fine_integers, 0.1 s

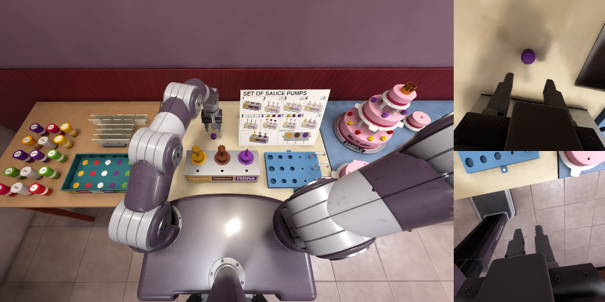R 140 -414 318, 0 0 -100, 0 -100 0, 21. L 552 69 108, -2 0 -100, 1 -100 0, 51. Base. Head 0 62. Camera 7 -1 884, 47 0 -88, 0 -100 0
13961,-41375,31757,31377,75,-34,2078,55167,6902,10845,31407,122,-286,5094,0,0,0,-1,10812

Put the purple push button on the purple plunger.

13910,-41392,31748,31372,71,-36,2078,55788,7067,7376,31391,120,-58,5094,16,-19,0,5,10812
